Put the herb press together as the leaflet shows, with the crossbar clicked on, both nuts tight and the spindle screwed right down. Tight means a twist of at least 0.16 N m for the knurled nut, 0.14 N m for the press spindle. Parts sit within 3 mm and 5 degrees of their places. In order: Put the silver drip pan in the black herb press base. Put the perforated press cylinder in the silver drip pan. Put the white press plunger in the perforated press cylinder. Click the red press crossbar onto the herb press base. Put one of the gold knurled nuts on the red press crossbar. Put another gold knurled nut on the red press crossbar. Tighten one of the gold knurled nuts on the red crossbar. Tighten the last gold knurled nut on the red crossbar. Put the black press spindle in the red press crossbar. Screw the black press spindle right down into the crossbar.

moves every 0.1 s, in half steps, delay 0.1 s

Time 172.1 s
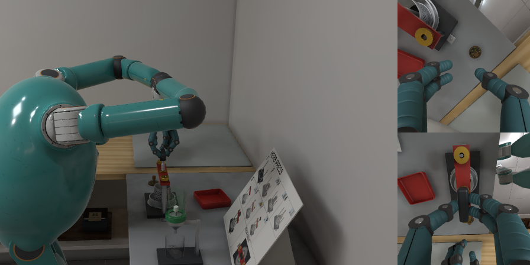C519 R480665674500600501401500487010t500486646i512513646m488513646e500606602 L475670712500600500433500574034t500526646i512475647m488474646e430613772

hold
R499504498498546501500t500525487i500482491m500481491e498492501
R499506498498592501500
R500506500500608500500
R500504500500610500500e499486498
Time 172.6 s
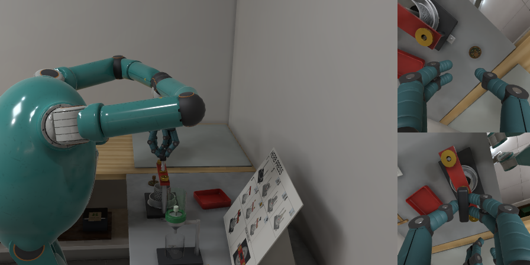C519 R480665674500600500405500530010t500486646i512513646m488513646e500605602 L475670712500600500433500574034t500526646i512475647m488474646e430613772

R502504499501610502500
R502504499501610502500
R502504499500610500500e496486501
R502504499498610501500
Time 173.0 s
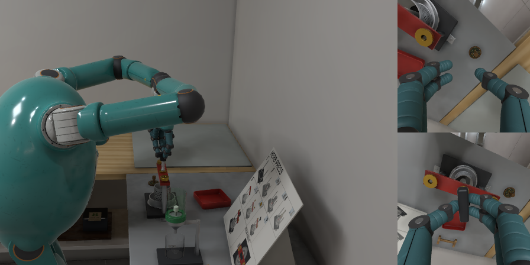C519 R480666674500600500467500594010t500486645i512513646m488513646e499601602 L475670712500600500433500574034t500526646i512475647m488474646e430613772

R502504499501612502500
R502504499501610502500e497486500
R500504500500610500500
R500504500500610500500
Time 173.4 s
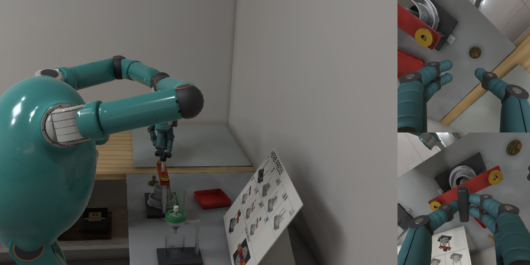C519 R480666674500600500539500592010t500486645i512513646m488513646e499599602 L475670712500600500433500574034t500526646i512475647m488474646e430613772

R502504499501608502500
R502502499501608502500e494482499
R500502500500610500500
R500502500500610500500
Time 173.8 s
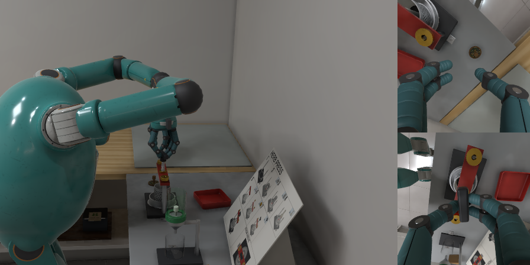C519 R480666674500600500594500534010t500486645i512513646m488513646e498596602 L475670712500600500433500574034t500526646i512475647m488474646e430614772

R500502500501610502500
R500502500501602502500e494482502
R500502500500564500500
R500502500500522500500
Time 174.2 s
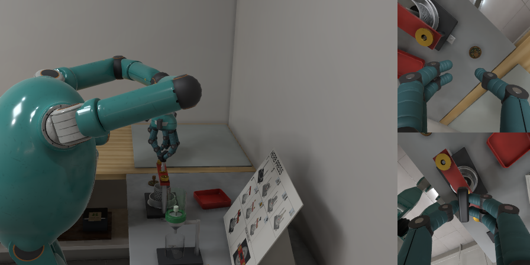C519 R480666674500600500591500459010t500486645i512513646m488513646e497592603 L475670712500600500433500574034t500526646i512475647m488474646e430614772

hold
hold
R500500500500502500500t500513494i500491496m500490496
R500500500500504500500t500501500i500499500m500499500
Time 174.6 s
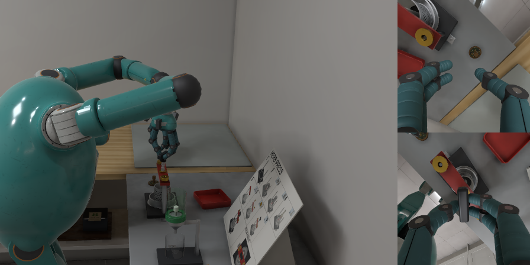C519 R480666674500600500589500455010t500486645i512513646m488513646e497592603 L475670712500600500433500574034t500526646i512475647m488474646e430614772

R500500500500504500500t500498500i500501500m500501500
R500500500500504500500t500497500i500502500m500502500
R500500500500504500500t500497500i500504500m500503500
R501500502t500492500i500508500m500508500
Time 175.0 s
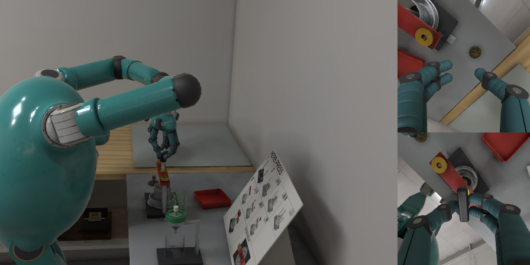C519 R480666674500600500588500452015t500483646i512515646m488515646e497592603 L475670712500600500433500574034t500526646i512475647m488474646e430614772

R504500509500496500500t500484499i500516500m500516500
R509500516500492500500t500482499i500518500m500518500
R520500515500494500500m500514500
R532500511500494500500t500493500
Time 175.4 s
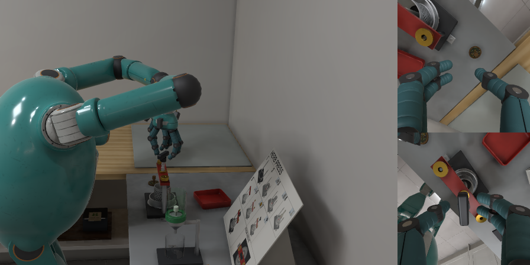C519 R482666676500600500589500455047t500467645i512531646m488531646e497592605 L475670712500600500433500574034t500526646i512475647m488474646e430614772

R547502504500484500500
R557502497500472500500
R552502483502466499500
R539502468502464499500t500502500
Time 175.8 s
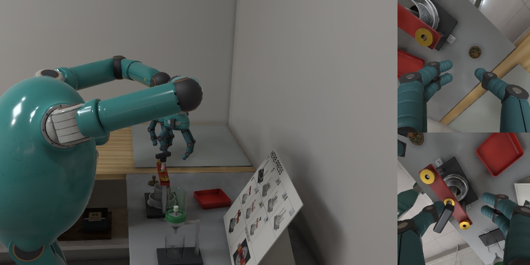C519 R493666676500600500596500472058t500461646i512536646m488535646e498596602 L475670712500600500433500574034t500526646i512475647m488474646e430614772

R515502462499464498500
R492504464499464498500t500503500
R470504475500464500500e495492479
R458504488500464500500e497492492
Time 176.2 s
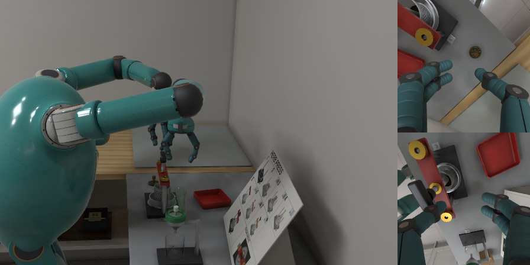C519 R494667669500600500600500496054t500465645i512536646m488536646e498597596 L475670712500600500433500574034t500526646i512475647m488474646e430614772

R451502510500466500500
R452504529500466500500t500498500
R465502547500464500500t500497500
R479502557500464500500
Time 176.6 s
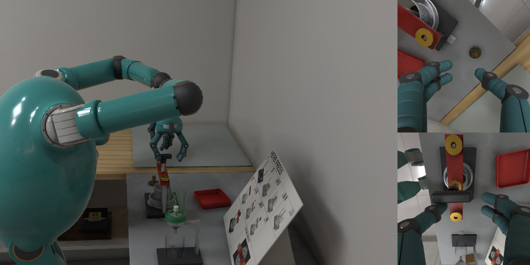C519 R483668674500600500596500527054t500464645i512536646m488536646e498596602 L475670712500600500433500574034t500526646i512475647m488474646e430614772

R500502559500466500500t500497500
R520502552500466500500
R535502536500466500500
R543502519500466500500t500502500
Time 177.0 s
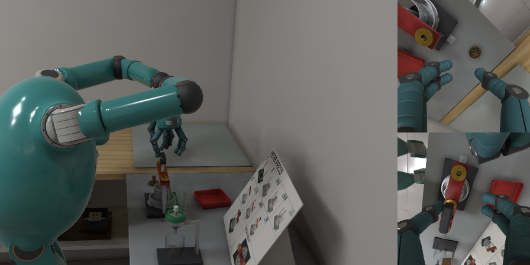C519 R485668684500600500587500549059t500460645i512536646m488536646e499598611 L475670712500600500433500574034t500526646i512475647m488474646e430614772

R540502498500466500500t500503500
R532502480502464499500t500504500
R516504464502464499500e501498463
R494504457500464500500e500496461
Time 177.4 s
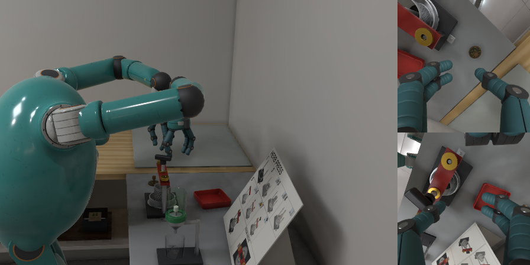C519 R493669683500600500571500570055t500464645i512536646m488536646e499601610 L475670713500600500433500574034t500526646i512475647m488474646e430614772

R472502461499464498500
R456506472499466498500
R447504491500466500500t500498500
R443502509498464501500
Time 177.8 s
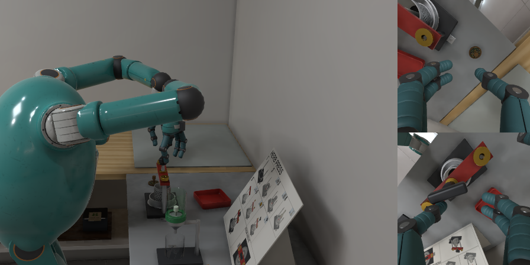C519 R485669676501600500547500588054t500465645i512536646m488536646e499600603 L475670712500600500433500574034t500526646i512475647m488474646e430613772

R446502528498464501500t500497500
R457502543500466500500
R479502549501466502500
R499502550501466502500
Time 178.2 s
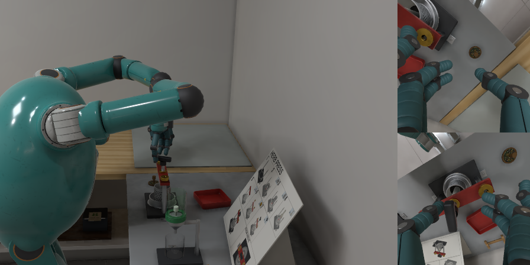C519 R476670682500600500524500597058t500461645i512536646m488536646e499601611 L475670712500600500433500574034t500526646i512475647m488474646e430613772

R518502539500466500500t500502500
R529500531502464499500t500503500m500505500e498504518
R538502512502462499500m500510500e501502504 Li500492500
R540502494499462498500t500502500m500515500 Li500488500
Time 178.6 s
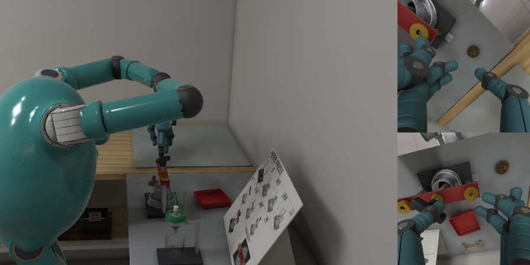C519 R480670688500600502499498600050t500463645i512535646m488525646e499603616 L475671714499600499431500573030t500526646i512484646m488475646e429614773

R528506473494464499500m500516500 Li500487501
R512506458494464499500i500501501m500515500 L499494488503504498500i500488501
R487506450494464499500t500498501m500511500 Li500490500
R470504450497464500500t500497500m500505499 Li500495500
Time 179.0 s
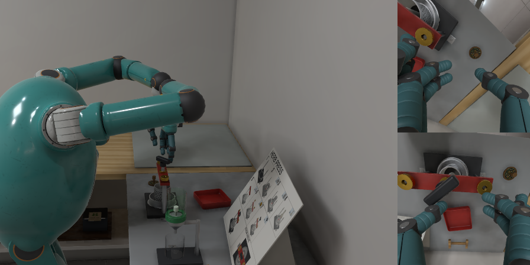C519 R484671682500600501471499596056t500465645i512536647m488541647e500604610 L475670712500600499432501573036t500526646i512472647m488475646e430614772

R455502463497466500500t500497501m500496500 Li500503500
R445502480498466501500t500497500m500493500 Li500505500
R443502503500464500500 Li500505500
R450502523500466500500m500496500 Li500503500
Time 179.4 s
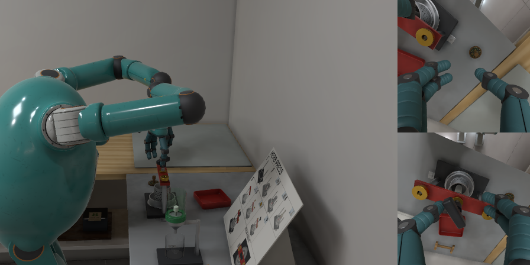C519 R473671675500600500446500584059t500461646i512536647m488539647e500604606 L475670712500600500432500574035t500526646i512473647m488475646e430614772

R467502536500466500500
R487502541500466500500t500503500e494500543
R508502536500466500500
R527502528500464500500t500504499
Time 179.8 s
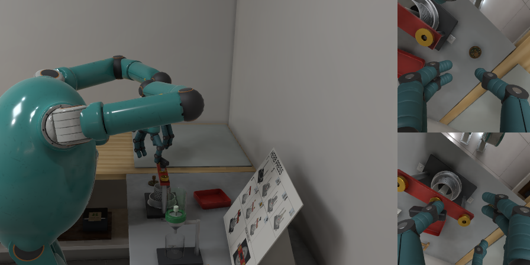C519 R468672683500600500426500567058t500461646i512536647m488536647e500605615 L475670712500600500433500574034t500526646i512475647m488475646e430613772

R540504508500464500500
R544504489500466500500
R539504468500466500500
R527502452500464500500t500498501
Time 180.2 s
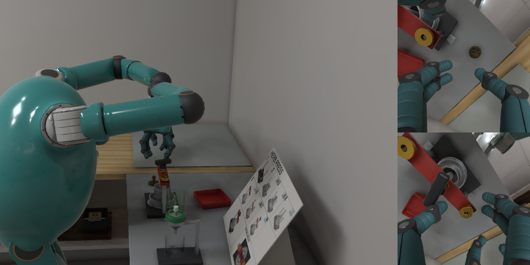C519 R477672682500600500409500542054t500466645i512536647m488536647e500607612 L475670712500600500432500574034t500526646i512475647m488475646e430613772

R508502443500464500500t500497501
R490504441499464498500t500497501
R471504449499466498500
R457502464500466500500t500499500e499492481
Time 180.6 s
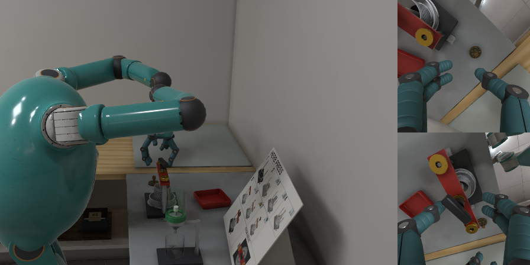C519 R476673671500600500402500518057t500462646i512536647m488536647e501608602 L475670712500600500433500574034t500526646i512475647m488475646e430613772

R451502486500464500500
R453502503498466501500
R465502523498466501500t500502500
R480502534500464500500t500503500
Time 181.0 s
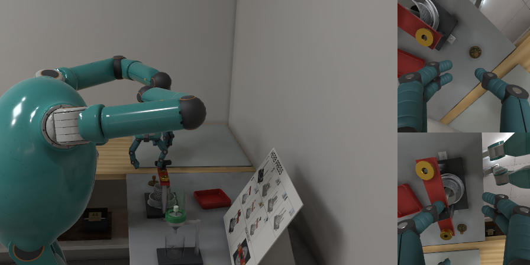C519 R466674670500600500401500488059t500461646i512536647m488536647e501607605 L475670712500600500433500574034t500526646i512475647m488475646e430614772

R502502538500464500500
R524502534500466500500
R543502519500466500500
R553502502500464500500
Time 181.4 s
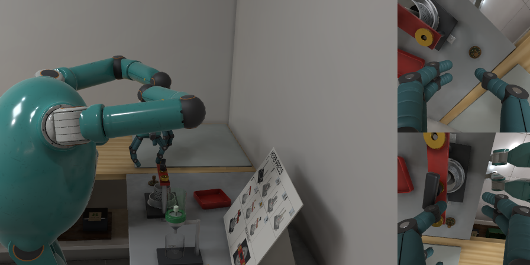C519 R468674676500600500406500465055t500465646i512536647m488536647e501609610 L475670712500600500432500574034t500526646i512475647m488475646e430614772

R553504482500464500500t500498499
R548504464500466500500
R531502451500466500500
R515500445500466500500t500499500e495492440
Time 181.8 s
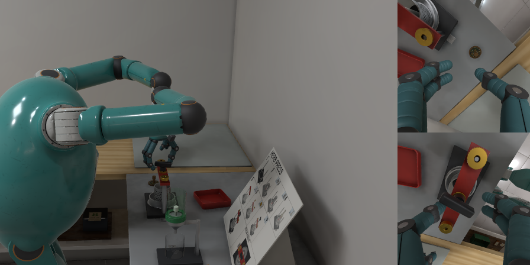C519 R479675670500600500421500439057t500462645i512536647m488536647e501611599 L475670712500600500432500574034t500526646i512475647m488475646e430614772

R506500464500480500500
R501500487500494500500
hold
hold
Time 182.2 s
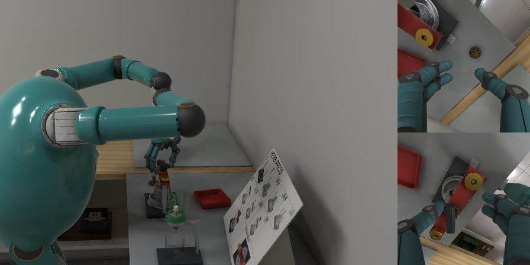C519 R480675665500600500427500431058t500461645i512536647m488536647e500610593 L475670712500600500433500574034t500526646i512475647m488475646e430613772

R499500520t500500501i500495499m500496500
R499500537m500490500
R500500542t500499500i500495500m500495500
R499500537i500495500m500495500
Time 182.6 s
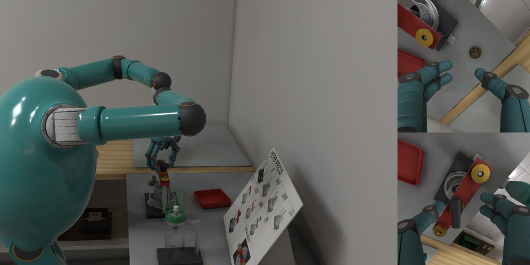C519 R480675670500600500427500432053t500461646i512532646m488531647e501610598 L475670712500600500432500574034t500526646i512475647m488475646e430614772

R501500522i500495500m500496500
Rt500501500i500499500m500499500
Rt500508499i500496499m500495499
R500500500t500503500i500498500m500498500
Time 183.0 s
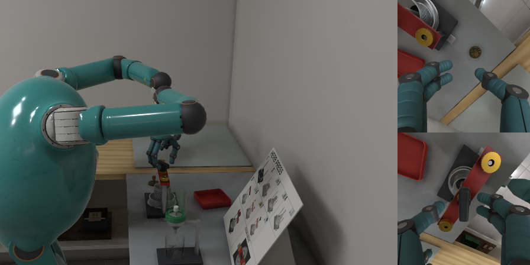C519 R480675674500600500427500432048t500463645i512528646m488527647e501610603 L475670712500600500433500574034t500526646i512475647m488475646e430613772

Rt500510500
Rt500504500
Rt500505500i500499500
Rt500508500i500495500m500496500
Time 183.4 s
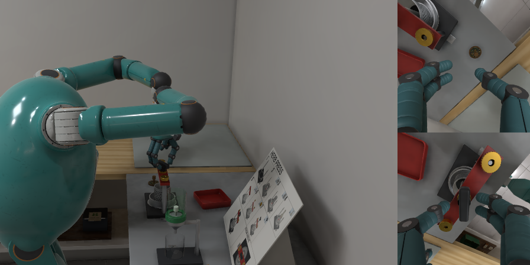C519 R480675674500600500427500432039t500470645i512527646m488526647e501611603 L475670712500600500433500574034t500526646i512475647m488475646e430613772

Rt500511500i500488500m500488500
Rt500511500m500488500
Rt500511500i500488500m500488500
Rt500507500i500495500m500495500
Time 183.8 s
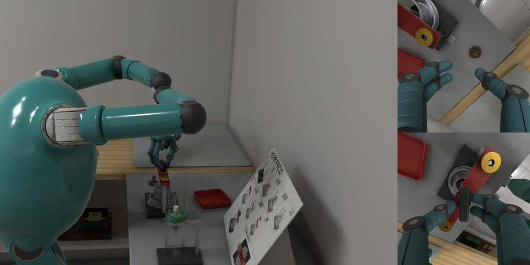C519 R480675674500600500427500432016t500482645i512516647m488515647e501611603 L475670712500600500432500574034t500526646i512475647m488475646e430614772

Ri500501500m500499500
Rt500505498i500494498m500494498
Rt500515493i500486494m500486494
Rt500523488i500478491m500479491
Rt500524487i500478490m500479490
R501498502500504500500m500479490
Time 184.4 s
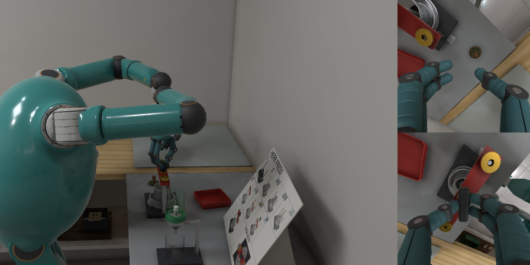C519 R480675674500600500427500432010t500486645i512514646m488512647e501611603 L475670712500600500432500574034t500526646i512475647m488475646e430614772

R501498502500532500500
R501498502502560499500
R501498502502574499500
R501498502500576500500e498488501
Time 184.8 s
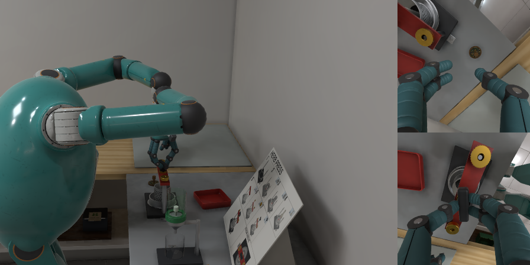C519 R480675674500600500410500456010t500486645i512513646m488513647e501611603 L475670712500600500433500574034t500526646i512475647m488475646e430613772

R501498502500572500500
R501498502500564500500i500481492m500478490
R501498502500538500500
R503498500500514500500
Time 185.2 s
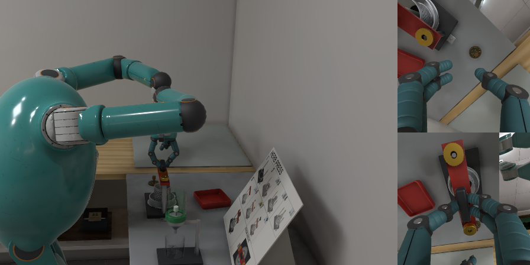C519 R480675674500600500400500503010t500486645i512511646m488514647e501609603 L475670712500600500432500574034t500526646i512475647m488475646e430613772

Ri500484492m500475488
hold
Rt500518491i500488494m500481492
Rt500506498i500496499m500493498
Rt500499500i500501500m500501500
Rt500498500i500502500m500502500
Rt500497500i500503500m500503500
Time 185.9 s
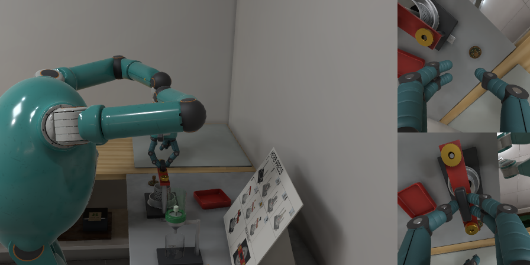C519 R480675674500600500400500506014t500484645i512513647m488517648e501609603 L475670712500600500433500574034t500526646i512475647m488475646e430613772

Rt500496500i500503500m500503500
Rt500488500i500514500m500511499
Rt500490500i500512500
Rm500507499
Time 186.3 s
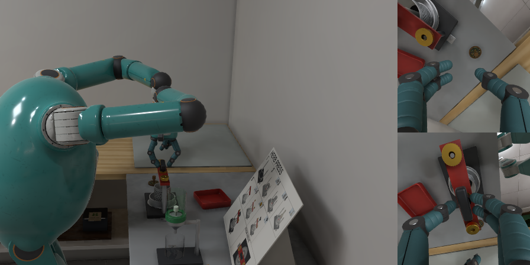C519 R481675674500600500400500506028t500477645i512521647m488523647e501609603 L475670712500600500432500574034t500526646i512475647m488474646e430613772

Rm500502499
R498496501
R498482501m500499500
R499466498
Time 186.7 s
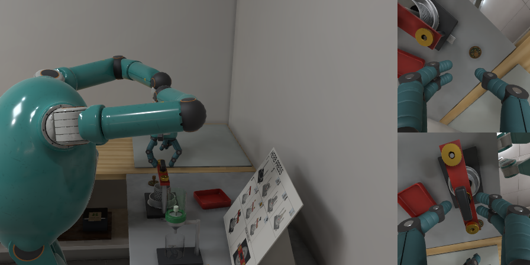C519 R480673674500600500400500506038t500472645i512527647m488527646e501608603 L475670712500600500433500574034t500526646i512475647m488475646e430614772

R498448497
R497436492
R495424489
R492418486e487452485
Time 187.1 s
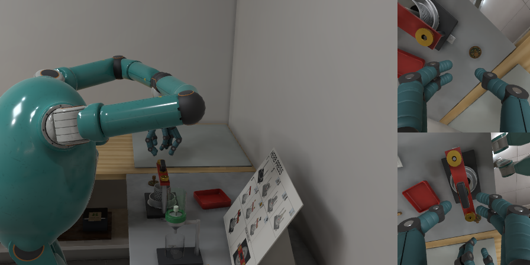C519 R480661673500600500400500506038t500472645i512527647m488527647e500603602 L475670712500600500433500574034t500526646i512475647m488475646e430613772

R494428487e486456488
R494446492500500500500
R498474497
R500492500
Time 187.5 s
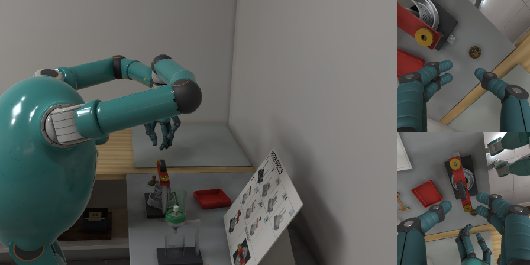C519 R478647671500600500400500507038t500472645i512527647m488527647e497595599 L475670712500600500432500574034t500526646i512475647m488474646e430613772

hold
hold
R502500472 L502500489500484500500
R503500442 L502502479500468500500
R506500418 L503502473500464500500
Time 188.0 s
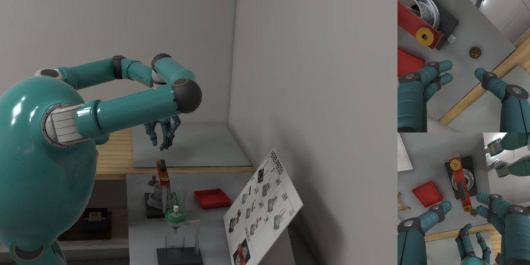C519 R479647669500600500400500506038t500472645i512527647m488527647e497594596 L475670712500600500429500570034t500526646i512475647m488475646e430613771

R506502408 L504502475500464500500
R504500409e469496404 L504504475500462500500
R503500417 L503504476500462500500
R502500433 L503502476500464500500
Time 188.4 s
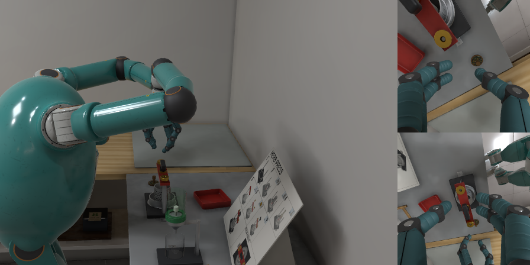C519 R479647647500600500400500507038t500472645i512527647m488527647e490595571 L476671705500600500410500544034t500526646i512475647m488475646e435614767

R503500449499500498500 L504502478500464500500
R502500472 L503504476500462500500
L503502476500462500500
L504502475500464500500
